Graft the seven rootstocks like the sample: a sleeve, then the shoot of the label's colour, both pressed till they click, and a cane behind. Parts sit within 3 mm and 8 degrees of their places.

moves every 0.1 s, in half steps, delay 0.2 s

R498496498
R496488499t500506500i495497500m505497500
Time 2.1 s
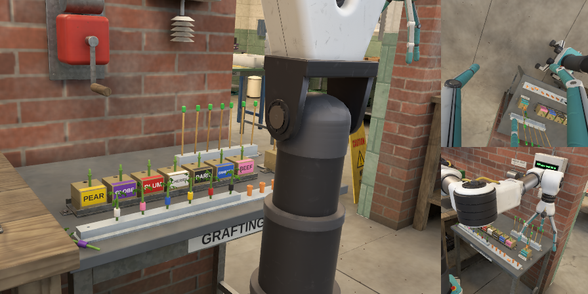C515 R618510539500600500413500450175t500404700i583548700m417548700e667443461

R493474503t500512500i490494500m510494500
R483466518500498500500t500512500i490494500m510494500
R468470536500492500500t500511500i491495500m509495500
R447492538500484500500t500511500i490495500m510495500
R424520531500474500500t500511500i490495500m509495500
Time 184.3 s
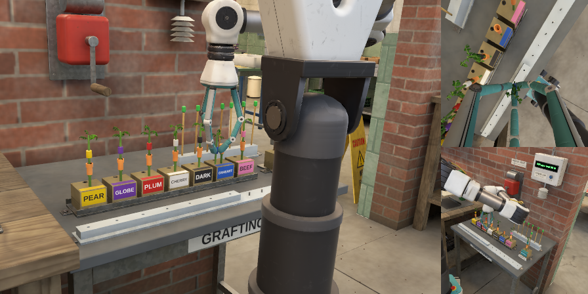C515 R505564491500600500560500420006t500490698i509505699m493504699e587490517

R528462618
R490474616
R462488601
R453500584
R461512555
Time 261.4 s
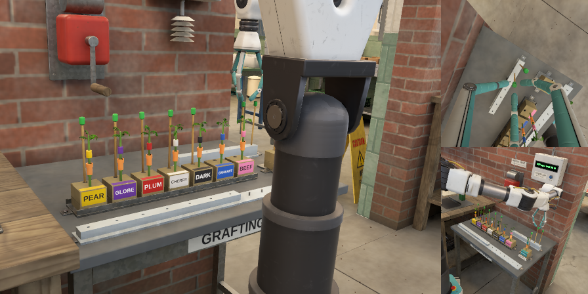C515 R524549586500600500560500420029t500479699i519510699m482510699e587470523

R498526498t500510500i490495500m509495500
R499520496t500502500i496498499m504498499
Rt500500501i499500500m501500500
Ri499499500m501500500
Rt500506498i493496498m506496498
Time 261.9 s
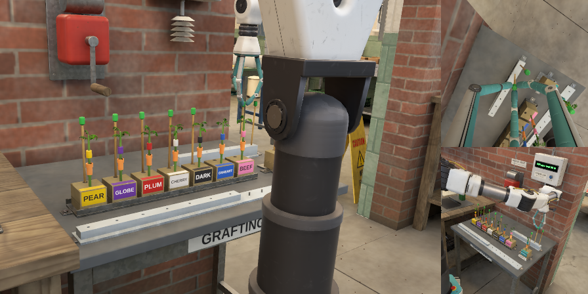C515 R524553587500600500560500420011t500487699i510506699m490506699e586471523

Rt500510497i488493496m511493496
Rt500501500i499500500m500499500
Rt500504499i495497498m505497498
R501496494t500508497i490494496m511494496
R501492492t500510496i489493495
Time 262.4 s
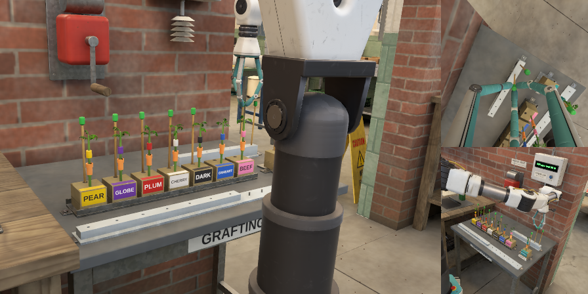C515 R524554586500600500560500420008t500489699i508505699m491505699e586472523

R502484490t500509497
R500476490
R499460492
R499448494
R496440489
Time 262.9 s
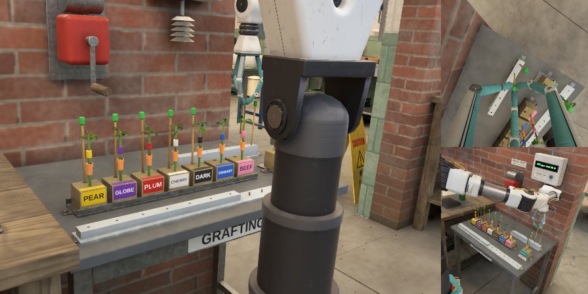C515 R524552585500600500560500420007t500490699i508505699m491505699e588471523

R489442478
R473450449
R458460421
R443468396
R436476381
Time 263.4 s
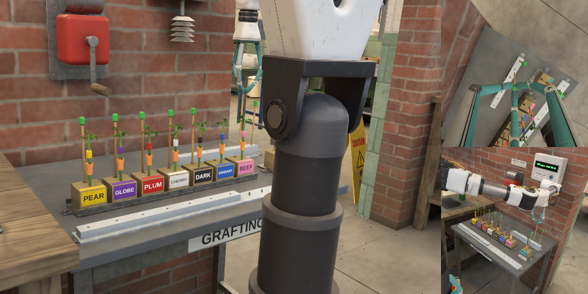C515 R522542582500600500560500420007t500490699i508505699m491505699e590467523

R433480372
R432484368
R429484370
R431486372
R437490383
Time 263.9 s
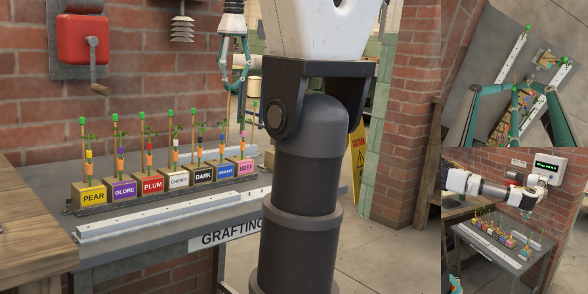C515 R509538559500600501560501420007t500490699i508505699m491505699e591468523

R445494396
R460500421
R472504445t500507498m512494496
R485504467
hold
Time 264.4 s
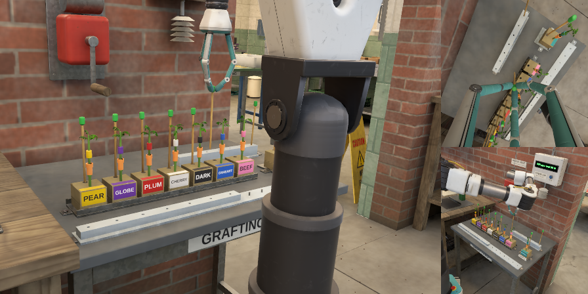C515 R499537539500600500560500420007t500490699i508505699m491505699e586470523

hold
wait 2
R501498494
R506498489
R511498481m511493495
R516500474
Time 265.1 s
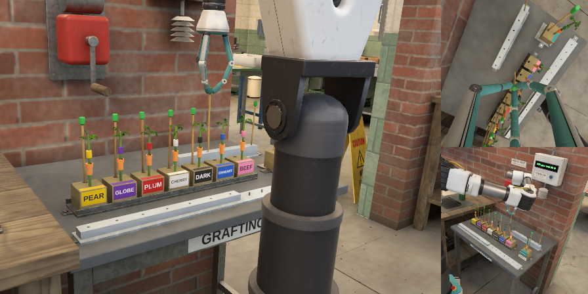C515 R497538536500600500560500420007t500489699i508505699m492505699e585470523

R519502467
R522506463
R519510469
R514514478
R506520489
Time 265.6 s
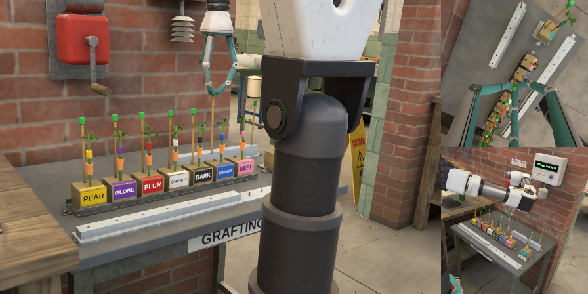C515 R500538532500600500560500420007t500489699i508505699m492505699e589471523

R501522494
hold
R499508496
hold
hold
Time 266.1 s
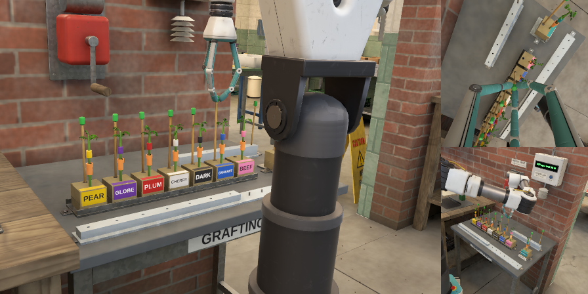C515 R502542530500600500560500420007t500489699i508505699m492505699e590473522

R498498498
hold
R500500498t500507498i490495496m510494496
R503512494t500506498i492496497m508495496
R507526493t500505499i493497498m507496497
R509534493t500504499
R507532495i494497498m506496497
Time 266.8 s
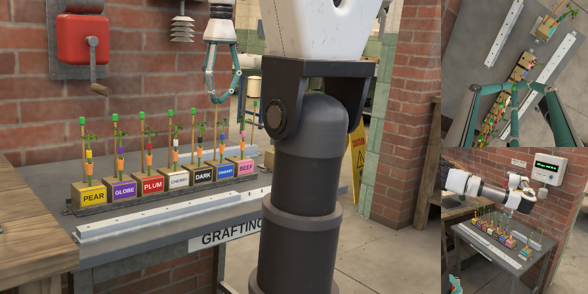C515 R502543529500600500560500420008t500489699i508505699m492505699e591473522

R505524495i495497498m506497498
R503516496t500503499
R501508496m506497498
hold
Rm505497498
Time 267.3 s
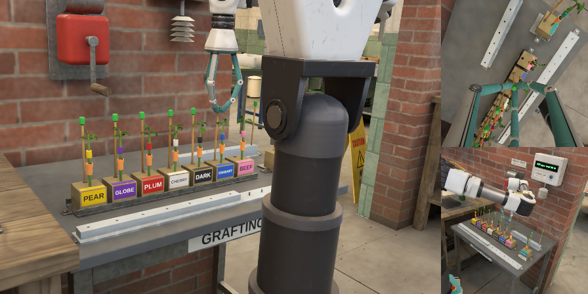C515 R503549529500600500560500420008t500489699i508505699m491505699e592476521

hold
Ri496498498
hold
Rt500502500i497498499m504498499
Rt500501500i499499500m501499500
R500502498t500499500i500500501m499500500
Rt500499500i501501500m499501500
R500500498t500498500i501501500m498501500
R498496498t500497500i502501500m498501500
R499490496t500494500i505503500m495503500
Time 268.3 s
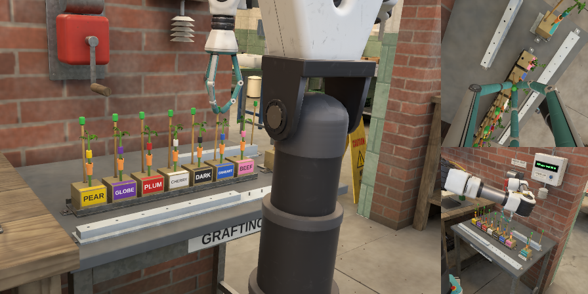C515 R504549529500600500560500420011t500487700i510506699m490506699e592476521

R499476496t500493500i508504500m493504500
R500462498
R506454513
R515456531
R532468566
